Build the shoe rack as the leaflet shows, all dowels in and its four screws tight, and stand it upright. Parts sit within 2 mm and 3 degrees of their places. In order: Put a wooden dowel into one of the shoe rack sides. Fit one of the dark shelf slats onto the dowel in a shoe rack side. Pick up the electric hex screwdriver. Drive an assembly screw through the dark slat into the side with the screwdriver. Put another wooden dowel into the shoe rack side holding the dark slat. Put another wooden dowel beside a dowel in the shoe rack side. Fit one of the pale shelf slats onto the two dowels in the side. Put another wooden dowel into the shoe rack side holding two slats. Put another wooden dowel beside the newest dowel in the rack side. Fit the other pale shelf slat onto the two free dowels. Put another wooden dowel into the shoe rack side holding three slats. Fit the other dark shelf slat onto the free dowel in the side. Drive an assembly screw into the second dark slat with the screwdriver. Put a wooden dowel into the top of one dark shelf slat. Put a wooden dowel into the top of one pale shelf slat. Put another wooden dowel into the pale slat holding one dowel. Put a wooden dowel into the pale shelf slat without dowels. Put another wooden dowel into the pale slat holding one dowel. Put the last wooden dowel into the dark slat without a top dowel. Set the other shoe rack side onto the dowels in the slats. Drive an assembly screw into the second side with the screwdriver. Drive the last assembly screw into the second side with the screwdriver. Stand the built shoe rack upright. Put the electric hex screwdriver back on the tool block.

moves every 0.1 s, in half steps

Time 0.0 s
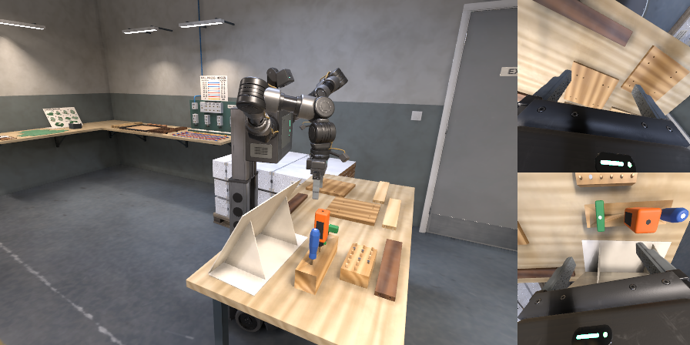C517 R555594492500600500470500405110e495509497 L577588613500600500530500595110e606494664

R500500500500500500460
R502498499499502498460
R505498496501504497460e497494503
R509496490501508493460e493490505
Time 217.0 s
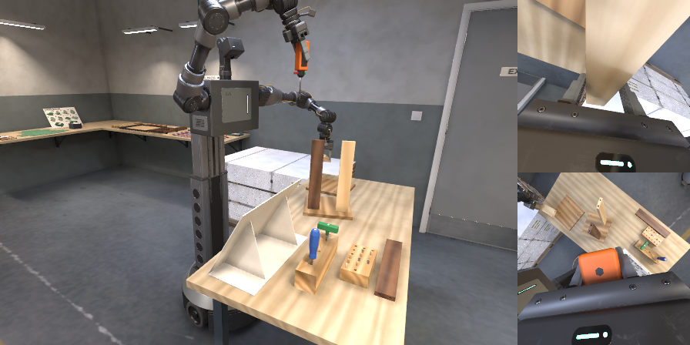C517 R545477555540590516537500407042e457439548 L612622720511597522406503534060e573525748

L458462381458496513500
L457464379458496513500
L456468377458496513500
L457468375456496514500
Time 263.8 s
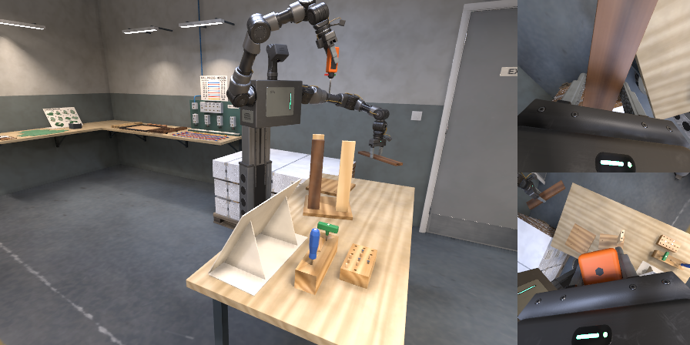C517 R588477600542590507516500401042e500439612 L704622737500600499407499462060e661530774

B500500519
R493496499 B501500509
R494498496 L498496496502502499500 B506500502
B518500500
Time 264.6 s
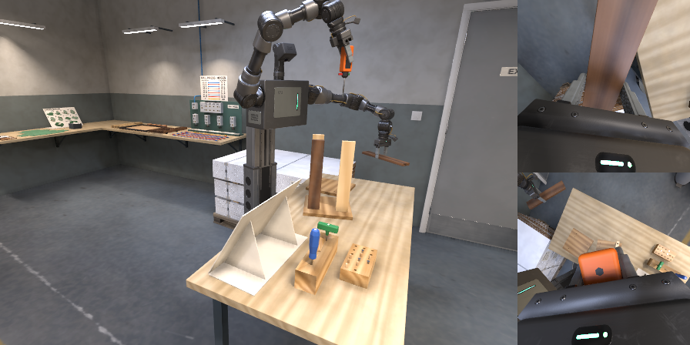C517 R603477589542590508519500402042e515439597 L714622729500600500408500460060e670530764

B558500500
B552500501
B543500501
L494494507 B529500500
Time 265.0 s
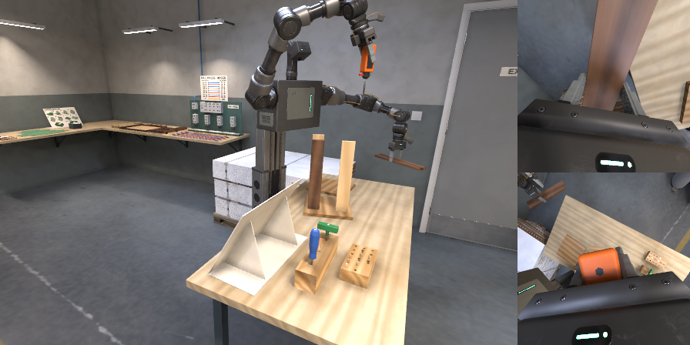C517 R618477570542590509519500402042e529439580 L729622712500600500409500460060e684530747

B514500500
hold
hold
hold
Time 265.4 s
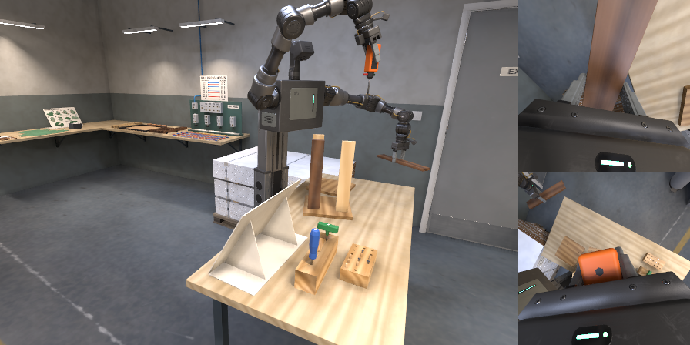C517 R620477568542590508519500402042e531439577 L731622710500600500409500460060e687530744

hold
hold
L494500492497500499500
L484496487493502499500
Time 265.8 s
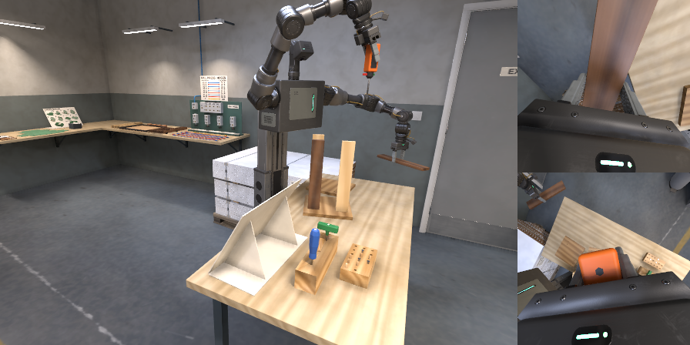C517 R620477568542590508519500402042e531439577 L731622710500600500409500460060e686530745

L467494477487504499500
L453492463482506499500
L438492450475508497500
L428492435471508497500
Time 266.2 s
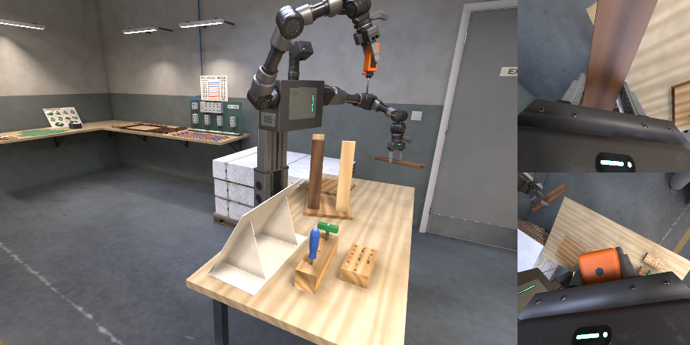C517 R619477569542590508519500402042e531439577 L722621703501599488407497463060e684527751

L416492426466510497500
L406490419462512496500
R496496502 L401486417460512497500
L399486416460512497500
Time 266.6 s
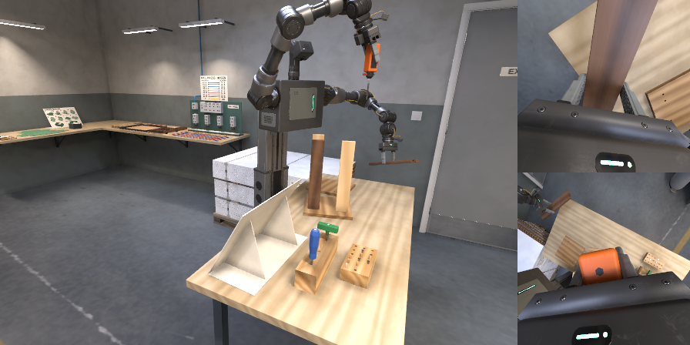C517 R620477568542590508519500402042e531439577 L704620687502594465404492472060e679522759

L399486418460512497500
L400488415460512497500
L400486415459512495500
L399486416459512495500
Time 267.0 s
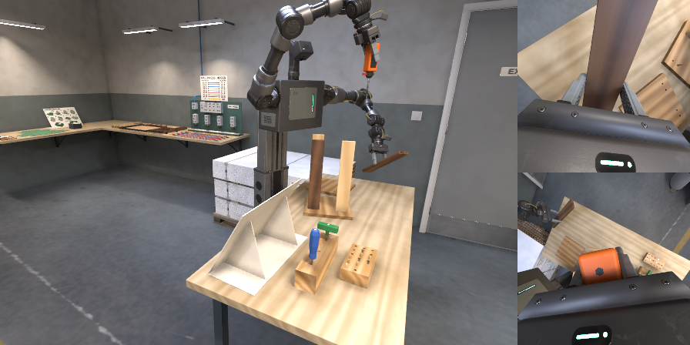C517 R619477569542590508519500402042e531439577 L687618673501583444403488481060e678523761

L399484418459512495500
L399484418460512497500
L400484420462512496500
L400486420462512496500e506578461
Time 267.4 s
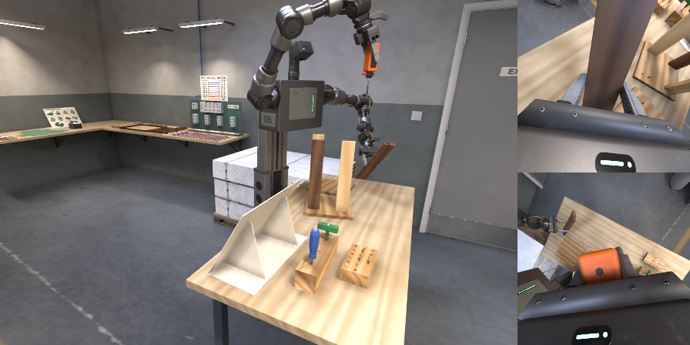C517 R619477569542590508519500402042e531439577 L664615654497562422401487494060e679533757

L400486420461512494500
L400484420459512495500
L397484423460512497500
L397482423460512497500
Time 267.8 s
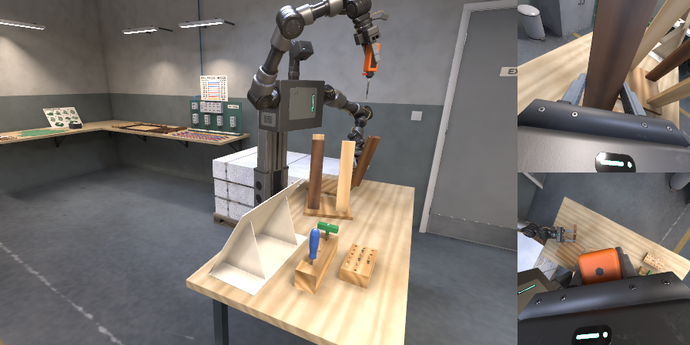C517 R620477568542590508519500402042e531439577 L647612640492542410401490504060e678552749

L397482423462512496500
L401484426464510495500
L409486431465510495500e460594439
L422486441469510498500
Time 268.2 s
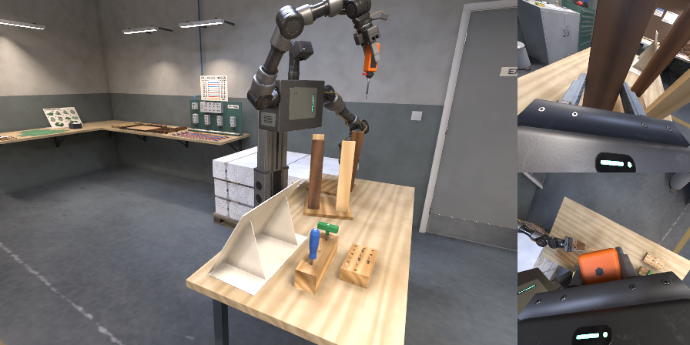C517 R620477569542590508519500402042e531439577 L627609625485518403401495514060e670573737

L435488453475508497500
L451492466482506499500
L468494479487504499500
L479496487
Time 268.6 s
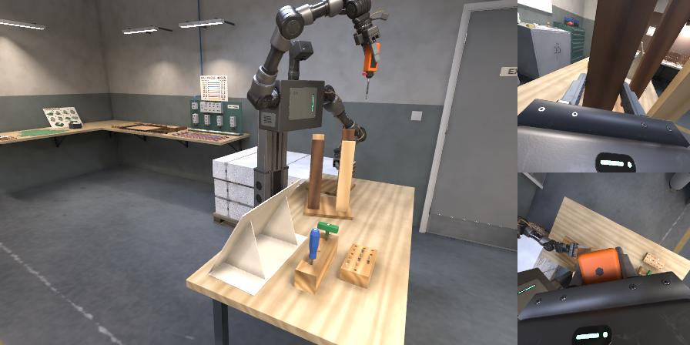C517 R619477568542590508519500402042e531439577 L615607616480502402402500520060e664583730

L489498494496500500500
hold
hold
hold
hold
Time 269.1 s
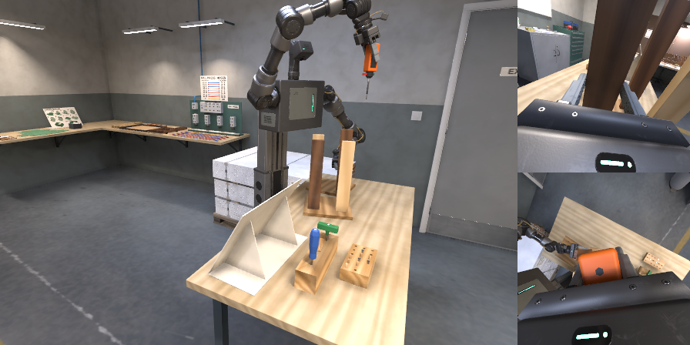C517 R619477568542590508519500402042e531439577 L614607615480500402402500520060e663584729

L500504504
L499508507501502502500
L499512507
L500512504
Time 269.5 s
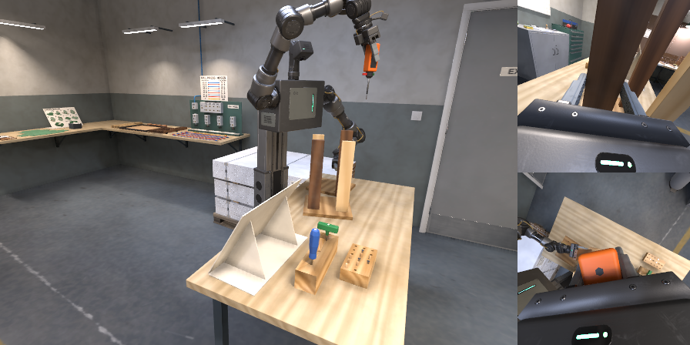C517 R619477568542590508519500402042e531439577 L613609616479500402402499521060e663584729

L499516503
L498516501
L498514501
L498510501
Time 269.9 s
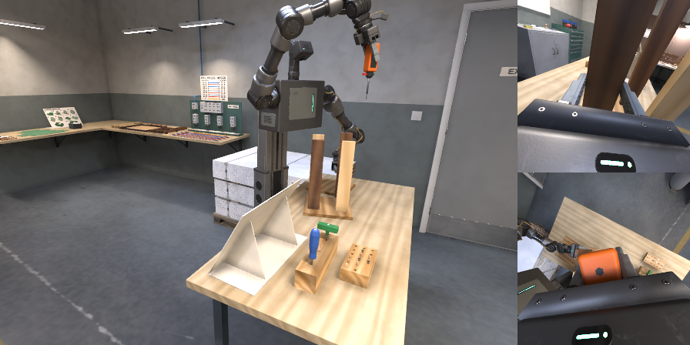C517 R619477568542590508519500402042e531439577 L613612616479500402402499521060e662585729

L500508500
L500508500
L500508500
hold
hold
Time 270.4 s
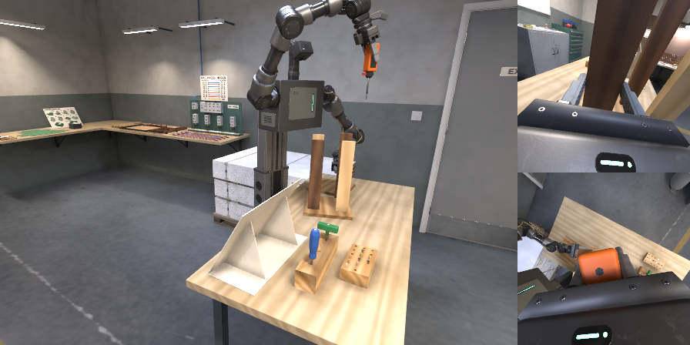C517 R619477569542590508519500402042e531439577 L613613616479500402402499521060e662585729

L500512500
L500518500
L498520501
L498520501
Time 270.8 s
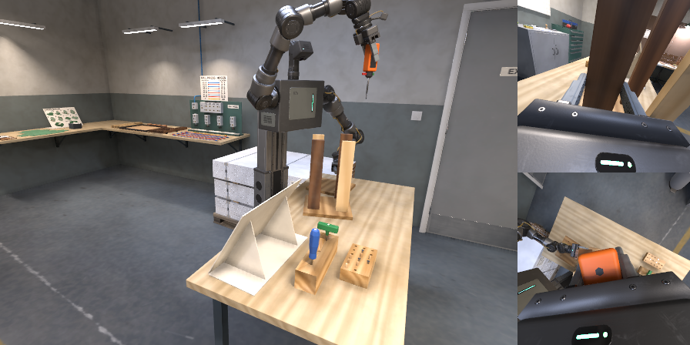C517 R619477569542590508519500402042e531439577 L613613616479499402402499521060e661586729

L500522500
L501526502
hold
hold
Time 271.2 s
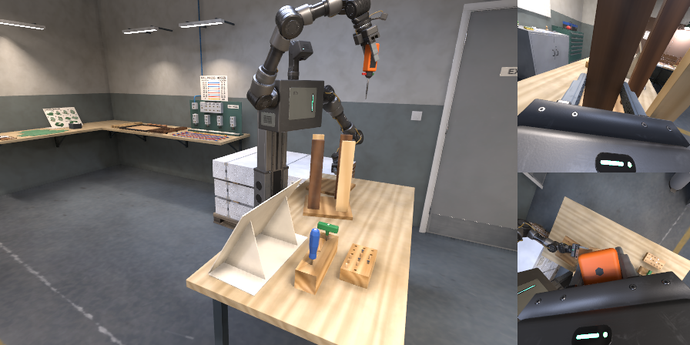C517 R619477569542590508519500402042e531439577 L613614616479498402402499521060e661587729

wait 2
L500516500
L500510500
L501508502
hold
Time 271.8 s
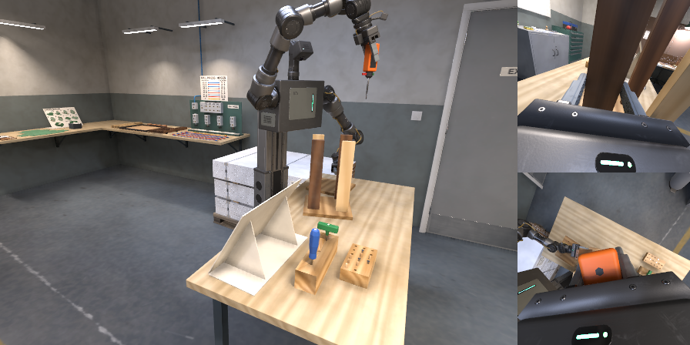C517 R619477569542590508519500402042e531439577 L613614616479498402402500521060e661587729

L501504502
L501502502504500500518
hold
hold
hold
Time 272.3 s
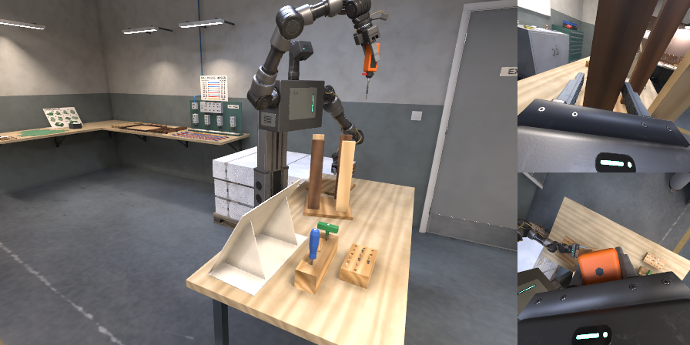C517 R619477568542590508519500402042e531439577 L613615616479499402402499521076e661586729

hold
L498500501502500499500
L499500503
L499500509
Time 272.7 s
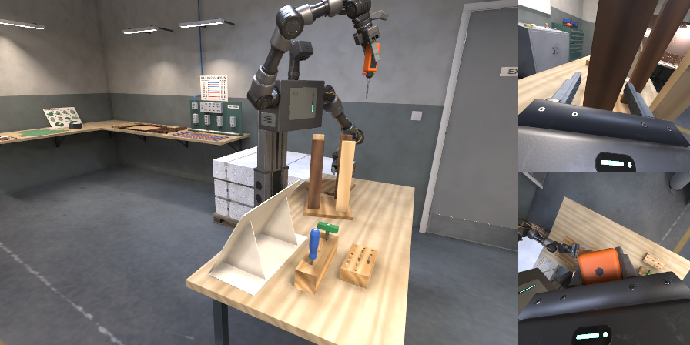C517 R619477569542590508519500402042e531439577 L613615616480500402402499520078e661586729

L503500518
L506498536
L510494552500500500460
L520474554498504501460e529456538
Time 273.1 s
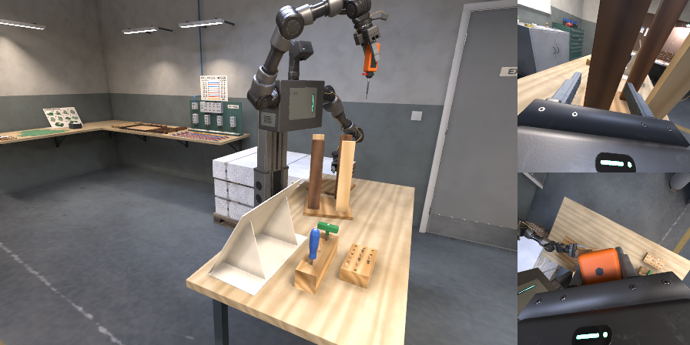C517 R619477568542590508519500402042e531439577 L615614622480500402402499520078e662583734

L526448543494510500460
L534416519492516501460
L533398495492518501460
L532386483490520502460
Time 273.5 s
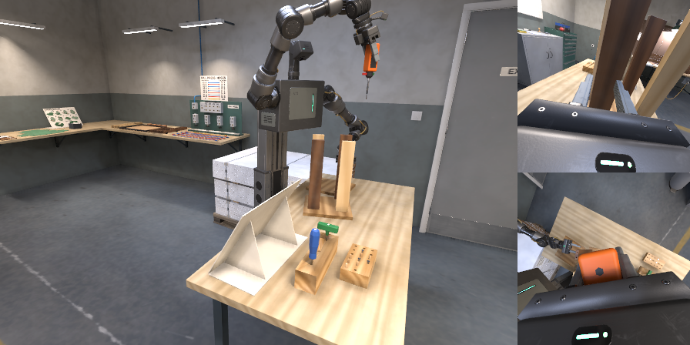C517 R620477569542590508519500402042e531439577 L621600627471496404404499529032e672570739

L528384480490522502468
L525380481490524502500
L521380483490524502500
L519380483490524502500e537434489
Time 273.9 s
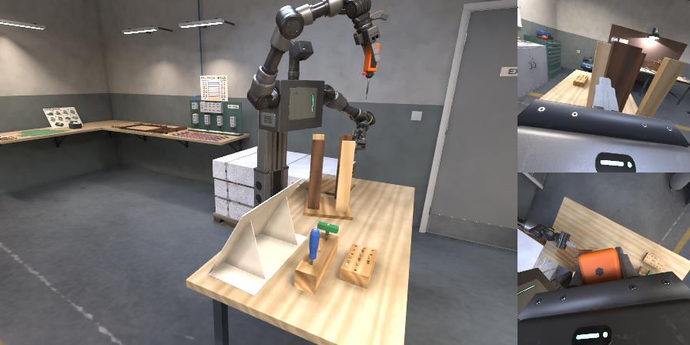C517 R619477568542590508519500402042e531439577 L625579624458490410409500542000e680557738

L515382483489524500500e533440484
L509378481489524500500e531444481
L503380481491524499500
L495378483490526497500
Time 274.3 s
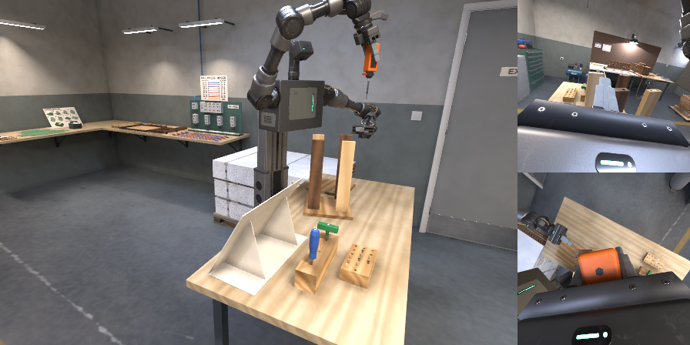C517 R620477568542590508519500402042e531439577 L628552620443484420418504558000e687545735

L489378483488528496500
L480380482490528496500
L470382484489530494500
L457388485489530489500
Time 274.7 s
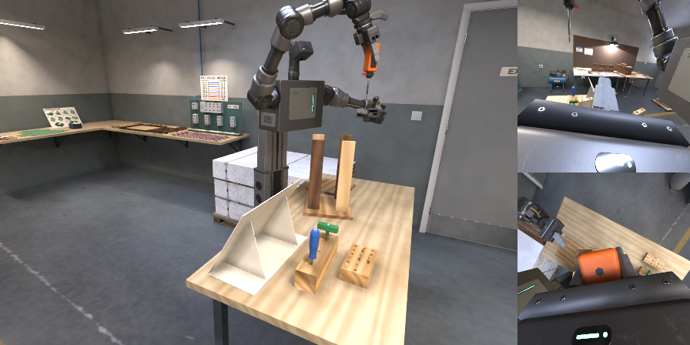C517 R619477569542590508519500402042e531439578 L625531617430481432429509570000e691539726

L445392488488532487500e521462420
L426400489491534482500e521450405
L413416493493534477500
L396438495494534470500
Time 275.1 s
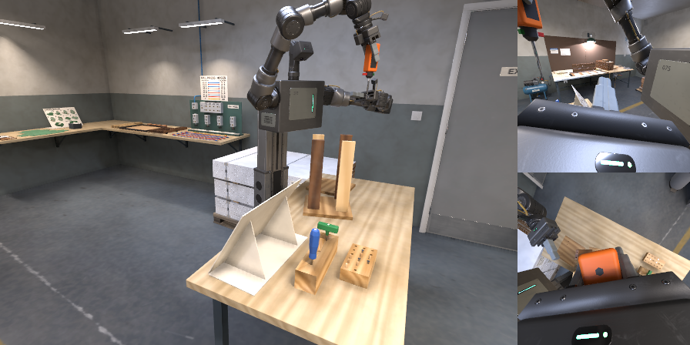C517 R620477569542590508519500402042e531440578 L611509614413486454452523584000e695530707

L389462498495534466500
L389494502497530460500
L392518505500526457500
L403544505504522453500
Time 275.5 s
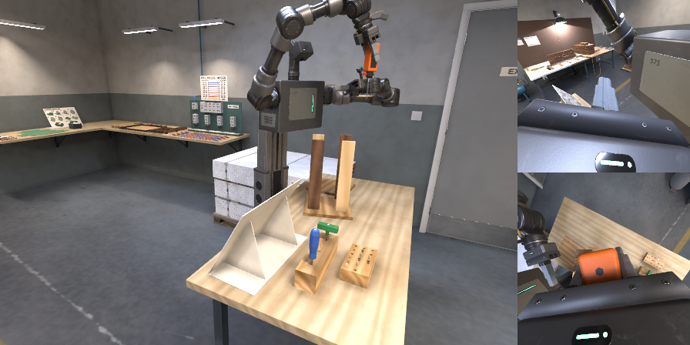C517 R619477568542590508519500402042e531439578 L592505614404506471475533591000e693517685

L414562505506520450500
L431574505507516449500e461414415
L447580502509512449500
L464586502508510447500
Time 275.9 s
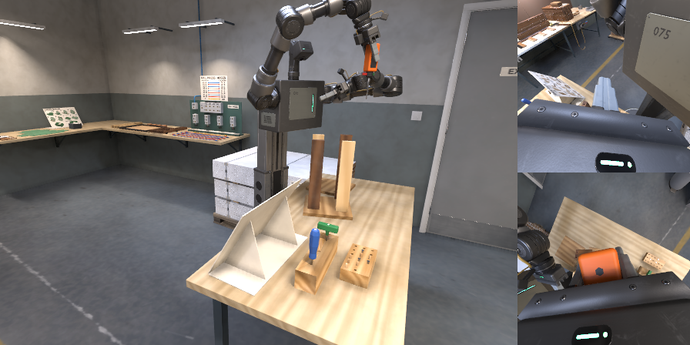C517 R619477568542590508519500402042e531439577 L575520615411543486501533595000e685500666

L479588502508508447500
L499586503510506446500
L514584503511506448500
L531578502510504446500
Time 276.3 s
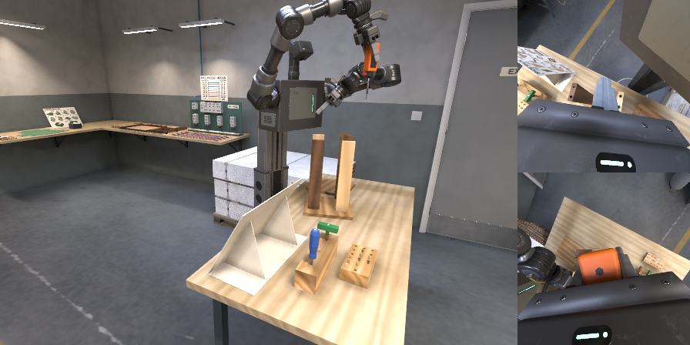C517 R619477568542590508519500402042e531439577 L573537615431572494516523596000e675487655

L544572501508504447500e443432467
L562564503506504446500
L576554506506504446500
L587540507503504449500
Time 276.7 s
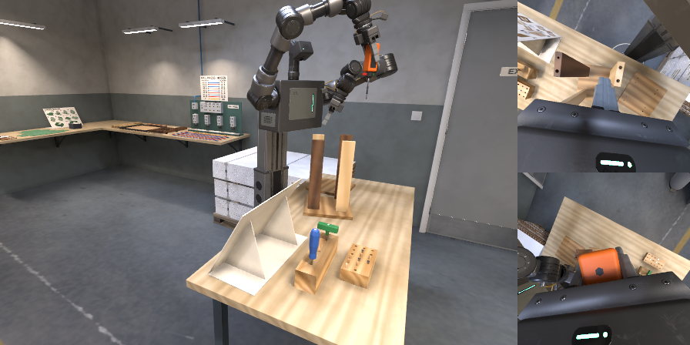C517 R619477568542590508519500402042e531439578 L585550615461592500525511596000e664475649

L594530507502504452500
L592520508500502457500
L584512509498502464500
L564504508498502473500
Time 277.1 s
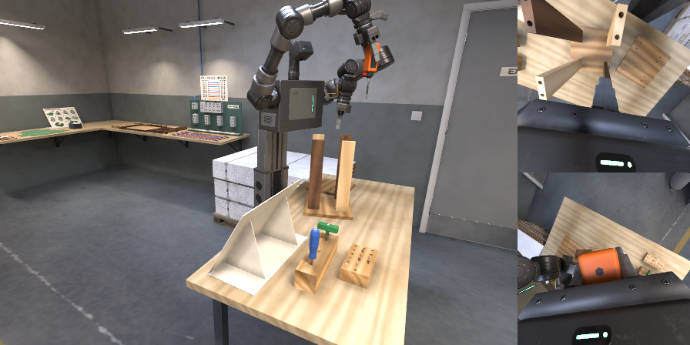C517 R619477568542590508519500402042e531439578 L601555616487599501529503596000e659467650

L546502507499502481500
L528500504499502487500
L516500502
L507500501500500496500
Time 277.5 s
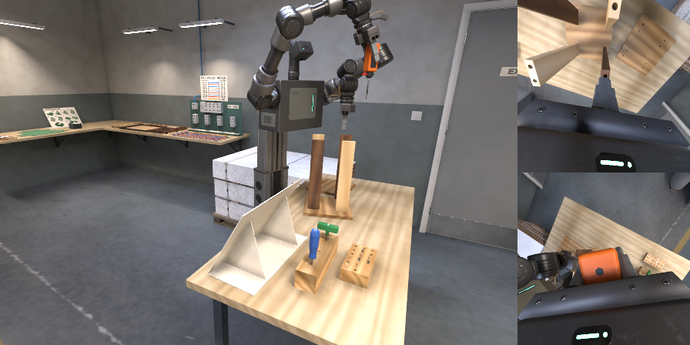C517 R619477569542590508519500402042e531439578 L610555617499600500530500595000e658464651

hold
hold
hold
L498506501
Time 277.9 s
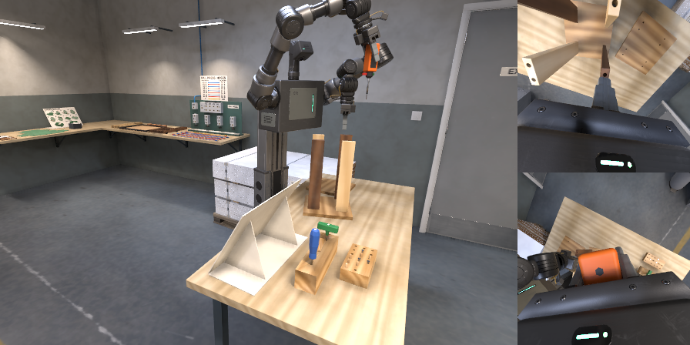C517 R619477568542590508519500402042e531439578 L610555617501600500530500595000e658464651

L498516501e500504496
L499524503
L497528503
L497530503
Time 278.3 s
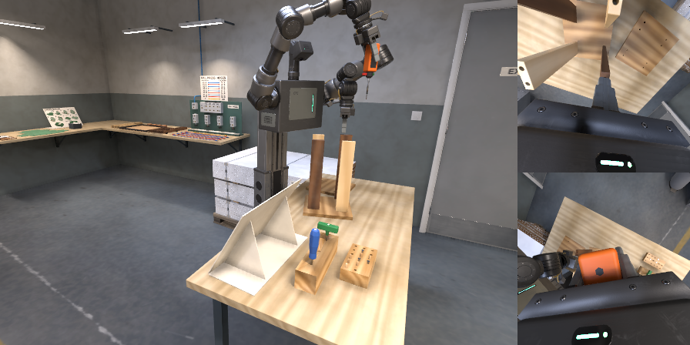C517 R619477568542590508519500402042e531439578 L610559618501600500530500595000e657466649

L497528503499500503500
L499522503
L499524503
L499540503
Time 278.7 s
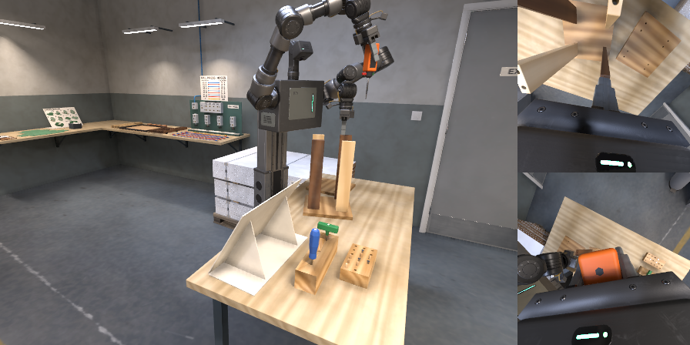C517 R619477569542590508519500402042e531439577 L609563618500600499530501595000e658469648

L501554502
L503550501
L505502496500500500510
L504502494501500502505
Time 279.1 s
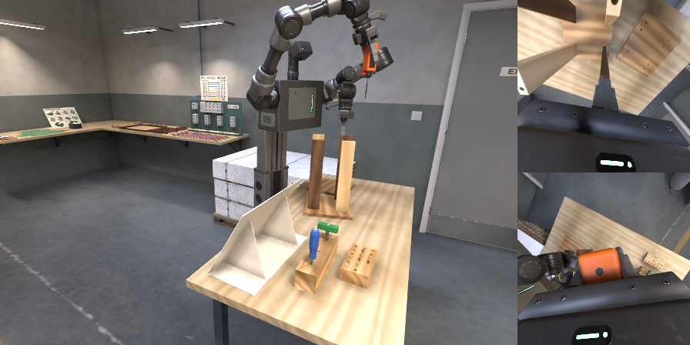C517 R619477569542590508519500402042e531439577 L609563618501600499530501595000e658469647

hold
hold
hold
hold
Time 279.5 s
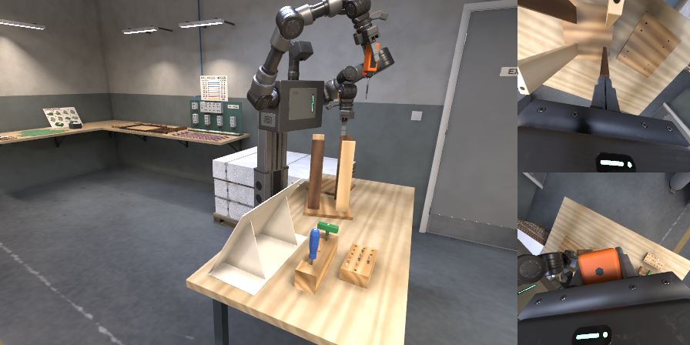C517 R619477569542590508519500402042e531439578 L609563618500600499530501595000e658470647

hold
hold
R499506492 L499496498
R497514488500502500500 L499490503
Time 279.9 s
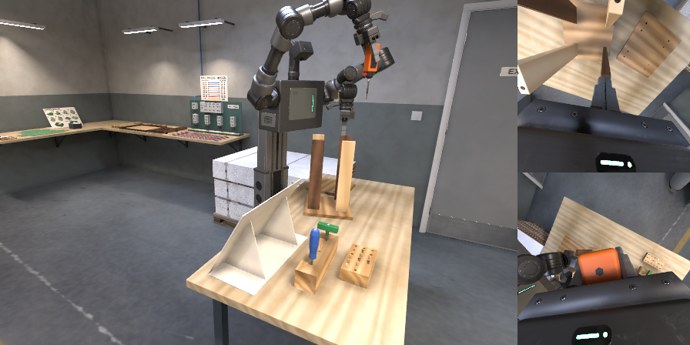C517 R619478568542590508519500402042e531439577 L609563618500600499530501595000e658470647

R494530479500504500500 L499482503499500498500
R491544467500506500500 L500476504
R490558454500506500500 L499478503
R487570443500508500500 L501482502
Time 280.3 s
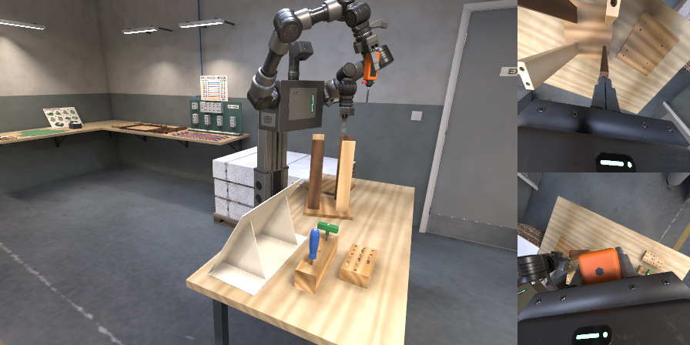C517 R618487561543590506515500401042e529444569 L609559618500600499530501595000e658467649

R487584436500510500500 L501486502
R485590433500512500500 L501490502
R486594428500512500500e477550438 L500494500
R486594428500510500500e477550444
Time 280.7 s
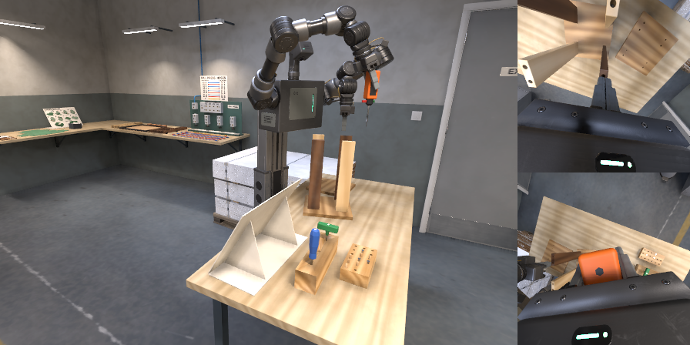C517 R615506547543590503507500400042e524454556 L610557618500600499530501595000e658465650

R484594429500510500500e481552449
R484596429500512500500e482558451 L499500503
R483596427500512500500e485558454
R484596429500512500500e488556460
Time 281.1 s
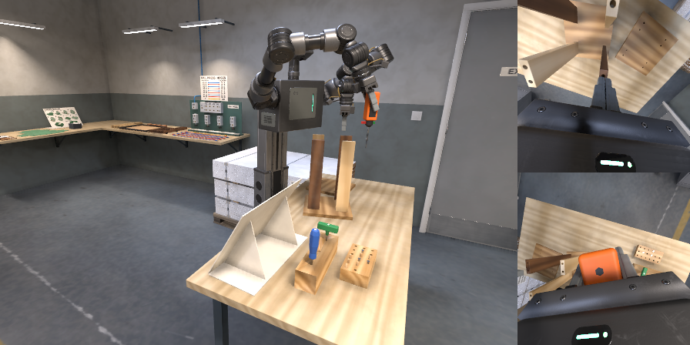C517 R612525532543590500500500400042e521465546 L610557618500600499530501595000e658465650

R483596427500512500500e489556463
R486596428500512500500e493558466
R485594426500512500500e496560469
R485596426500512500500e498560473
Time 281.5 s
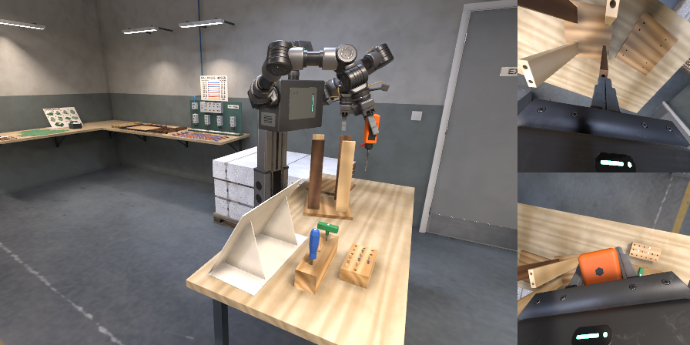C517 R609545517543590497492501400042e520477539 L610557618500600499530501595000e658465650

R486594428499512498500e498560475
R486594428499512498500e504560477
R484594429498512501500e509562481
R484594429498512501500e513564484
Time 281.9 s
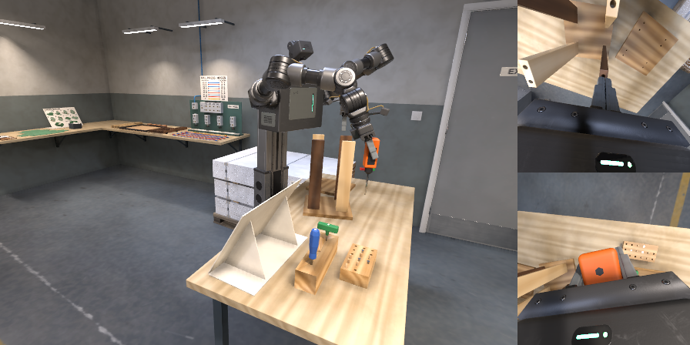C517 R606565503543590493484500401042e521489535 L610557618500600499530501595000e658465650

R486594428500510500500e517562489
R486594428499510498500
R486594428499512498500
R486590430498512501500
